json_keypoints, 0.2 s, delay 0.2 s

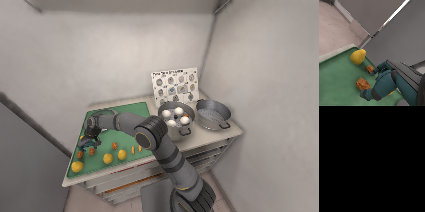R 413 431 45, 0 0 -100, 1 100 0, 28, tips 12 12 105, 13 67 106, 6 37 62. Base. Camera 21 136 617, 73 -21 -65, -27 -96 0
{"arm": {"points": [412.9, 430.9, 164.6, 412.6, 407.3, 44.5, 413.0, 454.8, 44.6], "thumb": [12.4, 11.9, 104.7], "index": [12.7, 67.2, 105.8], "middle": [5.5, 36.8, 62.4]}, "base": [0.0, 0.0, 0.000]}

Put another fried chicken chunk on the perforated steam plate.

{"arm": {"points": [412.5, 430.7, 138.5, 412.4, 406.9, 18.5, 412.5, 454.7, 18.5], "thumb": [12.5, 11.6, 104.7], "index": [12.8, 67.4, 105.8], "middle": [5.5, 36.9, 62.5]}, "base": [0.0, 0.1, 0.000]}
